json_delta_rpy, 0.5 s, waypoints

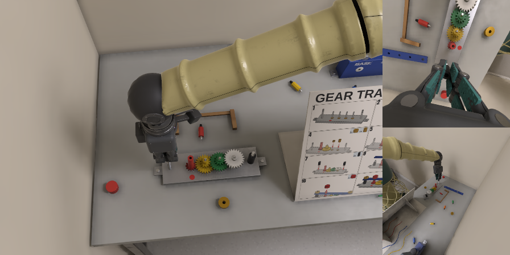R 708 197 115, 0 -1 -100, -97 26 0, 12. Camera 392 237 829, 44 -14 -89, -34 -94 -2

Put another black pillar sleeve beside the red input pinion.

{"arm": {"position": {"x": -0.6, "y": -0.5, "z": -8.5}, "rotation": {"roll": 0.5, "pitch": 0.2, "yaw": 0.0}, "grip": 0.06}}
